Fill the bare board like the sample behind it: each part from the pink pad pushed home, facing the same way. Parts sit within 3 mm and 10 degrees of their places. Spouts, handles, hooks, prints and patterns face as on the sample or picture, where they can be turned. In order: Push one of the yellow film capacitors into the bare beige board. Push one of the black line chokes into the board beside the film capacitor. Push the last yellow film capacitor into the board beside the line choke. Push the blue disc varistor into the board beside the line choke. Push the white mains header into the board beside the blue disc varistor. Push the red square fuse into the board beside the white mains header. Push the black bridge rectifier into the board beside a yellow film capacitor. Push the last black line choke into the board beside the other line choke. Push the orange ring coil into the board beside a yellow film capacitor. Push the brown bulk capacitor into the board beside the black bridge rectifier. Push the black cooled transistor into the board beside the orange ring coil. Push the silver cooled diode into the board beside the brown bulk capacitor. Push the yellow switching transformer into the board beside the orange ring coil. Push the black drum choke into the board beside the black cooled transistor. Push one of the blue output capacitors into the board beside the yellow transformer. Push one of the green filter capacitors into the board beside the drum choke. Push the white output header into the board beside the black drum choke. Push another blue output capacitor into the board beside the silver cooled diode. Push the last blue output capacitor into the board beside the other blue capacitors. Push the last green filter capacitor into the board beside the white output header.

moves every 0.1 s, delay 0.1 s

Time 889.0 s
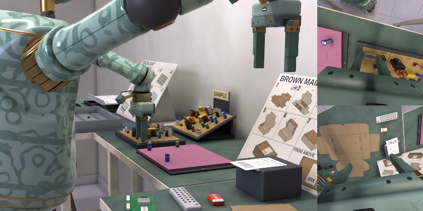C508 R553515484499600499472500596110e494483449 L482585648500600499463501593038e426509690

L501482496
L502483491
L506487479
L511492467501500500484e533489488
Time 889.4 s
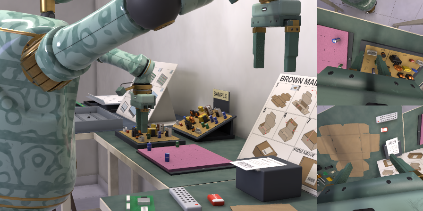C508 R553515484499600499472500596110e494483449 L482577645500600499462501593038e426506690

L515496456e543489482
L517498450e548490476
L518499447
L517501446
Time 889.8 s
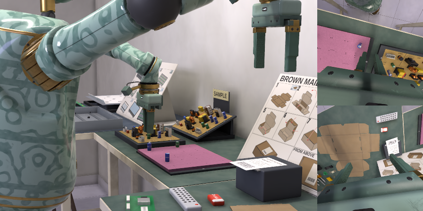C508 R553515483499600499472500596110e494483449 L489576626500600499462500593022e443501683

L518501446499500499500
L518501446
L518503447
L517506447
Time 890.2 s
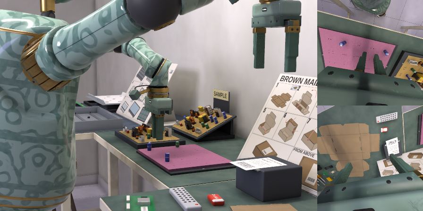C508 R553515484499600499472501596110e494483449 L496576604500600499463501593022e462499668

L515508455500500499500
L512509465
L507507479
L503505490
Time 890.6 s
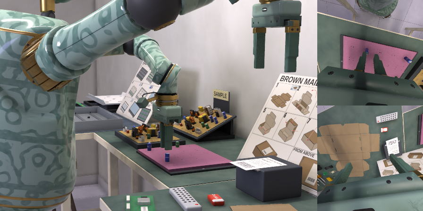C508 R553515483499600499472500596110e494483449 L502580585500600499462501593022e475501649

hold
hold
hold
L500505500
